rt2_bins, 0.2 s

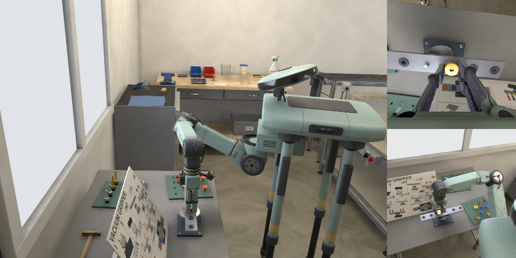R 450 337 120, 0 0 -100, -34 94 0, 28. Base. Camera 232 1404 860, 19 -91 -36, -98 -21 4

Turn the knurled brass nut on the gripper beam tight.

0 128 128 128 128 128 44 255 128 128 128
